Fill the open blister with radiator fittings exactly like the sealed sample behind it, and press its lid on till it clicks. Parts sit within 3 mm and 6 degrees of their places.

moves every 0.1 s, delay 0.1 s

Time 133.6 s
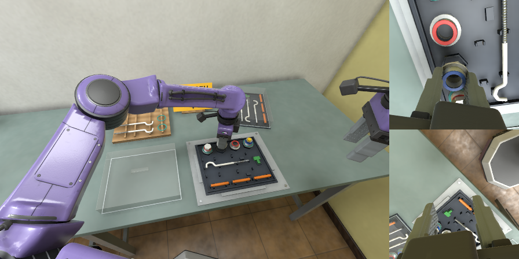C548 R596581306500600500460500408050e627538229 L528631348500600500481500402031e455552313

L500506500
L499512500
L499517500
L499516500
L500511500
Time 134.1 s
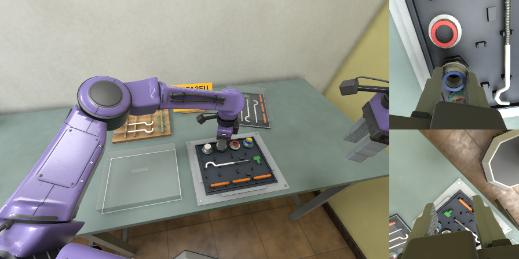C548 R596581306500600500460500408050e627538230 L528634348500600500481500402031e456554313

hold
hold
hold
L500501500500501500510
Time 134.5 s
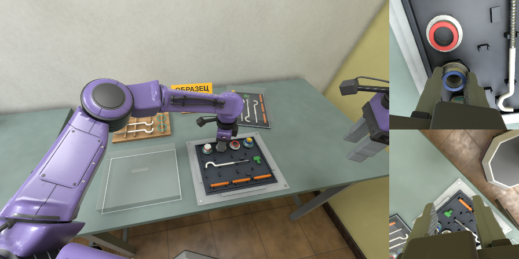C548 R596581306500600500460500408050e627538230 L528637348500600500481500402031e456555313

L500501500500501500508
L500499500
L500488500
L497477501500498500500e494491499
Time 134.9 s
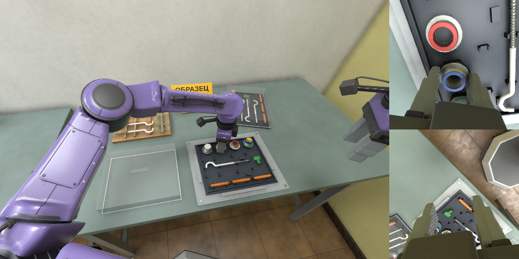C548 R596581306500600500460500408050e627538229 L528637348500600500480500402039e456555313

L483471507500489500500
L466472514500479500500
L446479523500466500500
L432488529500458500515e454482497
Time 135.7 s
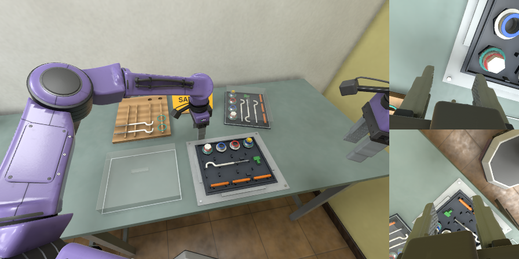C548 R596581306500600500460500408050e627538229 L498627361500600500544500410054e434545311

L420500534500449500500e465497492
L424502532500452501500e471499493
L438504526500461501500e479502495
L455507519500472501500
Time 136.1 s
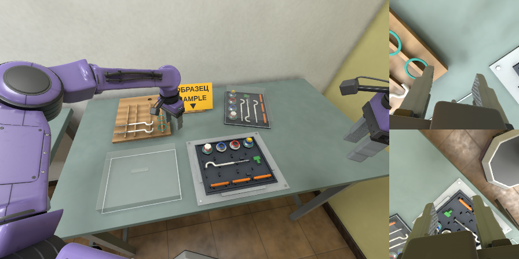C548 R596581306500600500460500408050e627538230 L473627371501600500584500446054e423544308

L474505511500484500500
L488503505500492500500
hold
hold
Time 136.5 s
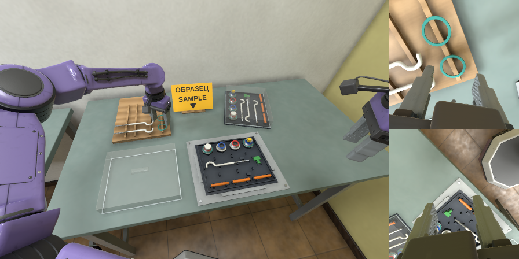C548 R596581306500600500460500408050e627538229 L464628375500600500593500463054e421545308

hold
hold
L500509500
L500519499
L500526499
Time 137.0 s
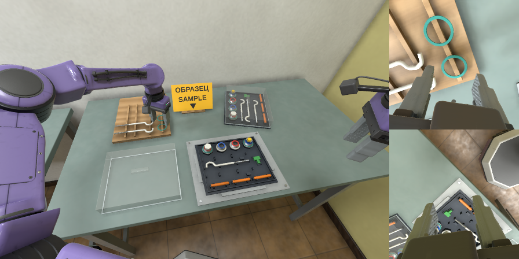C548 R596581306500600500460500408050e627538229 L464629375500600500593500464054e421545308

L500526499
L500518500
hold
hold
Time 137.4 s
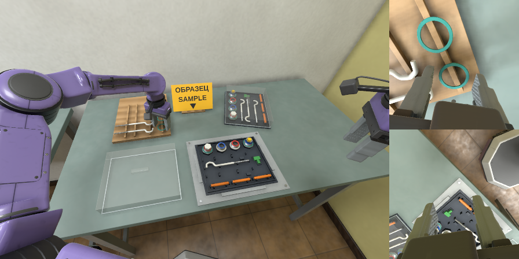C548 R596581306500600500460500408050e627538229 L464637374500600500593500464054e422548309

hold
hold
L500500500500500500484
hold
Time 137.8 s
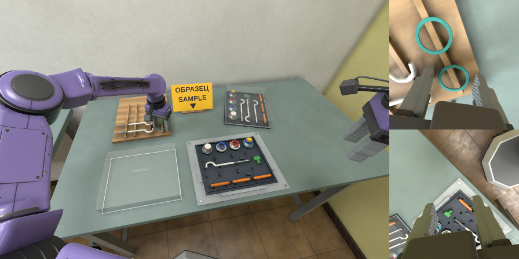C548 R596581306500600500460500408050e627538230 L464637374500600500593500464053e422548310

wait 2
L500498500500500500497
L500488500
L504478498500501500500
L520472491500504500500e504486496
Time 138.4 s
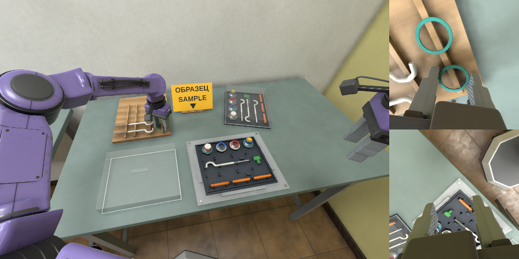C548 R596581306500600500460500408050e627538229 L464637374500600500593500464041e422548309

L540474482500507500500e513485498
L560481474500509500500e524486501
L572489469500511501500e534489503
L579495467500512500500
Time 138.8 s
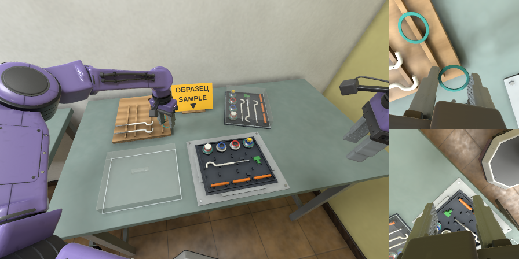C548 R596581306500600500460500408050e627538230 L474629371500600500591500458041e426543309

L581498465500513500500
L582500465500513500500
L581501465500512500500e552502501
L579504466500512500500e552508500
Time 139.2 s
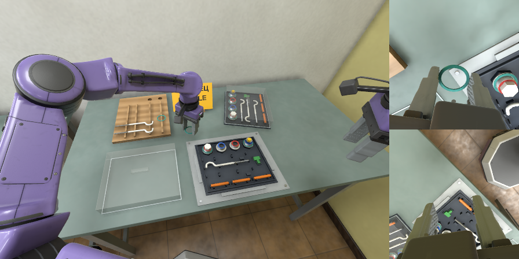C548 R596581306500600500460500408050e627538229 L499627360500600500585501447041e440541310

L573508467500511499500
L557514475500509499500
L538518483500506499500
L520515491
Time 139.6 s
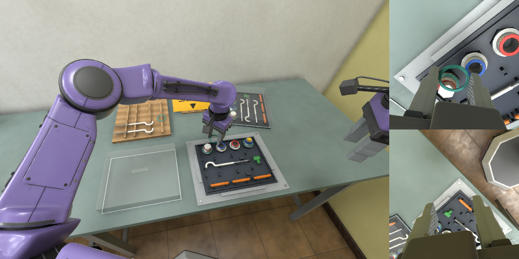C548 R596581306500600500460500408050e627538230 L522629350499600500577501437041e456544310

hold
hold
hold
hold
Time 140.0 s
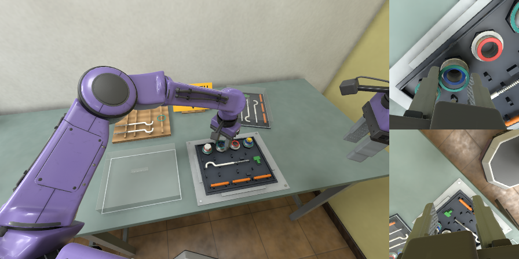C548 R596581306500600500460500408050e627538230 L528633348500600500576500434041e460546310

hold
L500504500
L500508500
L500512500
L500512500
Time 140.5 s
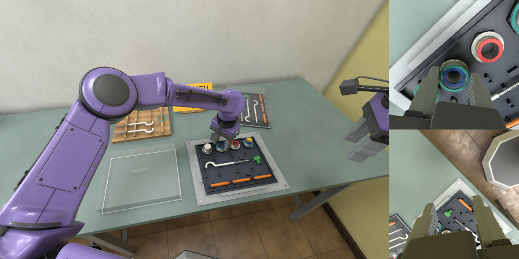C548 R596581306500600500460500408050e627538230 L528635348500600500576500434041e460546310

L500509500
hold
hold
hold
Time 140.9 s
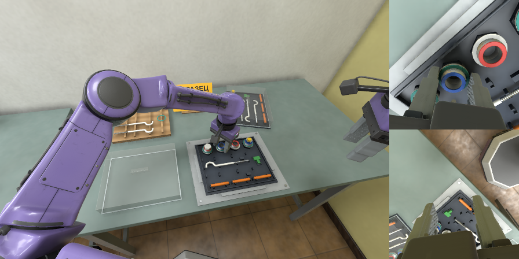C548 R596581306500600500460500408050e627538229 L528637348500600500576500434041e461548310

L500500500500500500509
hold
hold
hold
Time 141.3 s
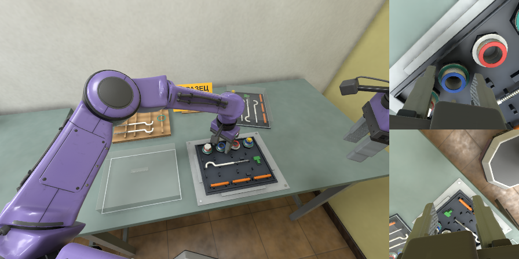C548 R596581306500600500460500408050e627538229 L528637348500600500576500434050e461548310

L500498500
L500489500
L497478501
L486471508500498500500e484487499
L472471517500496500500
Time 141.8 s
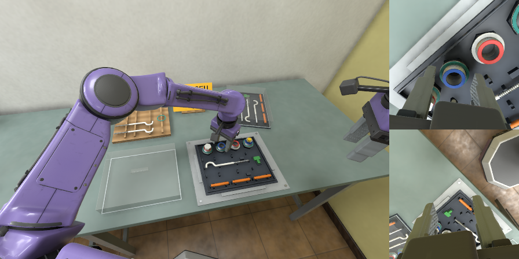C548 R596581306500600500460500408050e627538229 L528634348500600501576500435050e461547310

L455478529500494500500
L442487537499492500504
L433494542499490500500e459500505
L429498544499489500500e459505505
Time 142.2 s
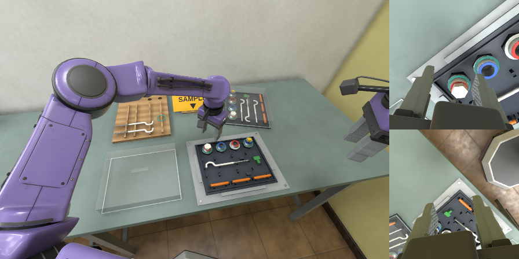C548 R596581306500600500460500408050e627538230 L514627357500600500580500440054e452543310

L428499545500489500500e461507504
L427500545500489500500e465510503
L427500545500489501500e469512502
L428500545500489501500e475515503
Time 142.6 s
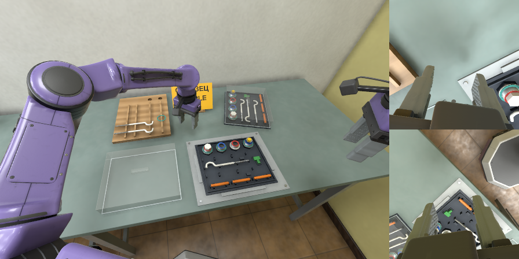C548 R596581306500600500460500408050e627538229 L491626371501600500587499450054e439545311

L430501544500490501500e480517503
L434503541500490500500e486519504
L446505533501492500500e490517504
L461507524501494500500e496516505
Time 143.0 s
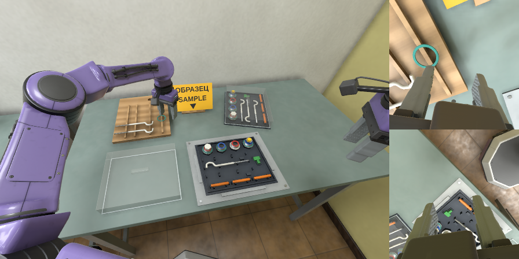C548 R596581306500600500460500408050e627538229 L469627385501600499592499460054e432550312

L478505514
L490503507
hold
hold
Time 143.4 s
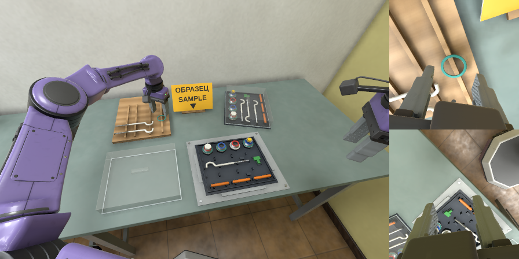C548 R596581306500600500460500408050e627538229 L461628389501600500593499464054e430554313

hold
L500509500500500501500
L500518499500499501500
L500526499
L500525499
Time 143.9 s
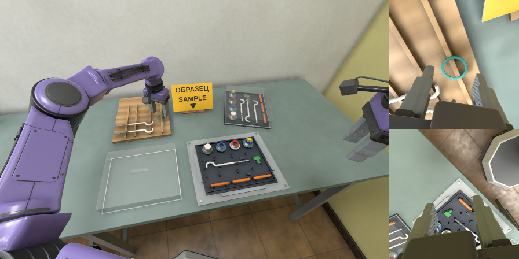C548 R596581306500600500460500408050e627538230 L461632389500600500593500464054e431556314

L500518500
L500509500
hold
hold
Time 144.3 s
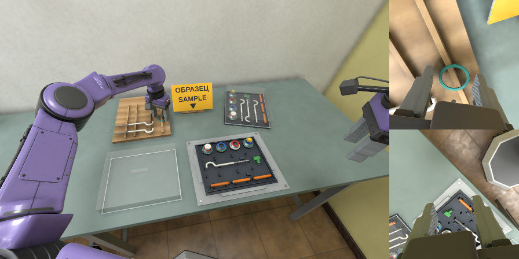C548 R596581306500600500460500408050e627538229 L461637389500600500593500464054e432558314

hold
L500500500500500500484
hold
hold
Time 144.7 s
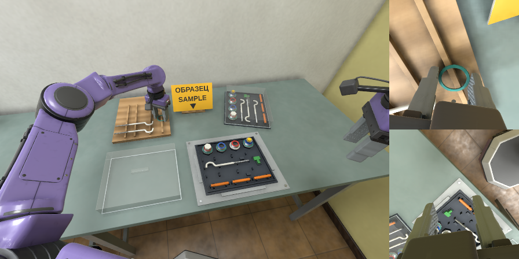C548 R596581306500600500460500408050e627538229 L461637389500600500593500464040e432558314

hold
L500494500
L501484500
L509476495500501500500
L525473487500503500500
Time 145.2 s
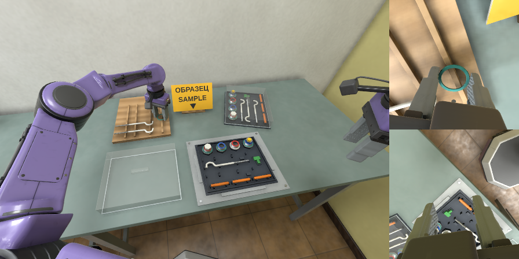C548 R596581306500600500460500408050e627538229 L461635389500600500593500464041e432557314

L543476478500506500500e506480496
L559484471500508500500
L568492467500509500500
L573497464500509500500
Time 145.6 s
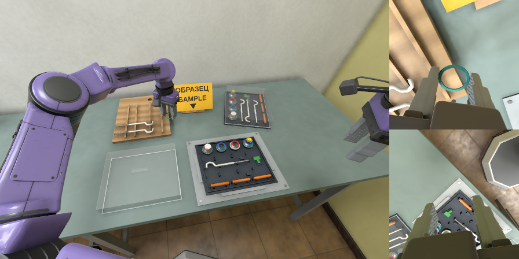C548 R596581306500600500460500408050e627538230 L475628383500600501591501459041e433551313

L574499463500509500500e532492499
L575499463499509500500
L575500463499509500500
L575500463499509499500
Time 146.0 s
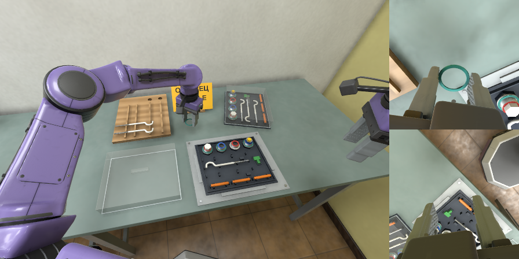C548 R596581306500600500460500408050e627538230 L498627372499600500587501450041e443547312

L575501463500510499500e544503495
L575501462500510499500e546506493
L573503463500509500500e548511491
L570506465500509500500
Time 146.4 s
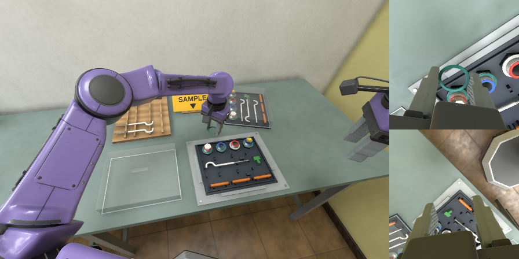C548 R596581306500600500460500408050e627538230 L522628360499600500581501441041e457548311

L559511471500507499500
L542516479500505499500
L524516488500503499500
L511511495
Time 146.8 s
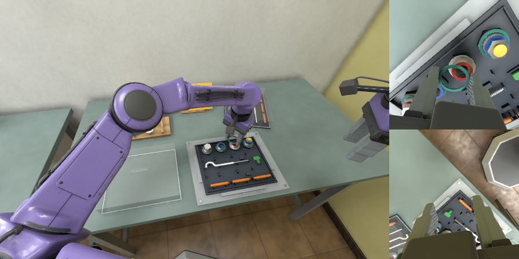C548 R596581306500600500460500408050e627538230 L540631352499600500576500435041e471553308

hold
hold
L500500500
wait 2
L499503500
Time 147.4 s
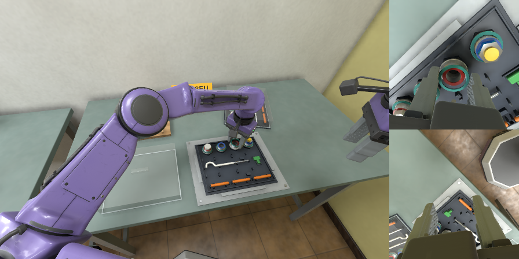C548 R596581306500600500460500408050e627538230 L542634351500600500575500434041e474555307

L499507500
L499511499
L500512500
L500509500
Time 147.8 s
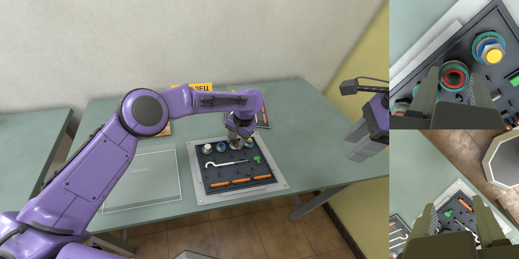C548 R596581306500600500460500408050e627538229 L542636351500600500576500434041e474556307

hold
hold
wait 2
L500500500500500500509
hold
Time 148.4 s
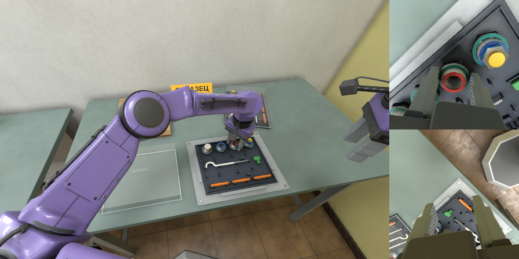C548 R596581306500600500460500408050e627538230 L542637351500600500575500434041e475557308

hold
hold
L499494500
L499483500
L491472501500502500500
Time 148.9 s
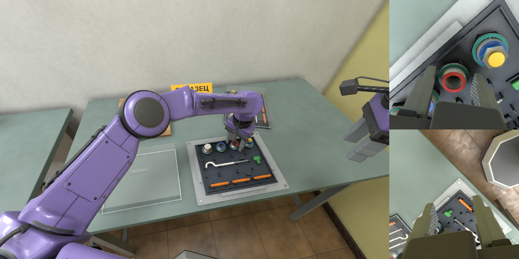C548 R596581306500600500460500408050e627538229 L542637351500600500575500434050e475557307

L476468504500504500500
L456472507500508500500e456472509
L437481511500511500500e440474511
L425490513500513500469e431480511
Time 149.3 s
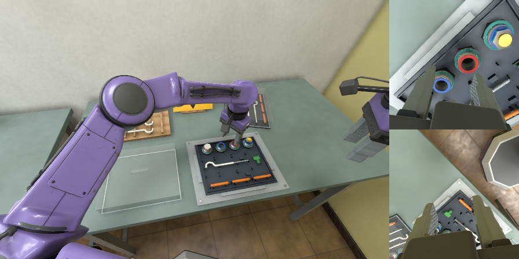C548 R596581306500600500460500408050e627538230 L534628352500600501572501431050e468549308

L418496514500515500500
L415499514499515500500
L414500514499516501500e429496499
L414500514499516501500e430500495
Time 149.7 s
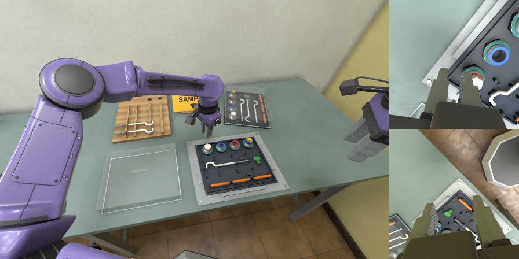C548 R596581306500600500460500408050e627538229 L509626356501600501560500420019e446543311

L414500514499516501500e432504491
L413500515500515501500e435507487
L413501515500515501500e438510484
L413501515500515501500e442513482
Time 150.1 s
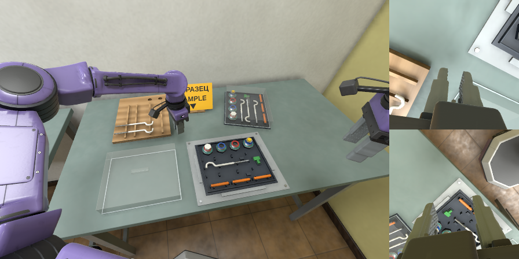C548 R596581306500600500460500408050e627538229 L481626361500600501546501411019e424544308

L414501515499516501500
L415501514499516500500
L417502514500515501500
L427504512500513501500
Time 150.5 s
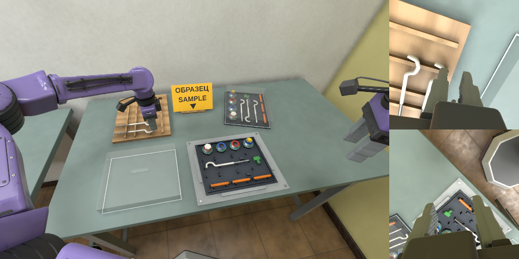C548 R596581306500600500460500408050e627538229 L455626365501600500530500404019e407548302

L444507509500510501500e476515487
L464507506
L481505503
hold
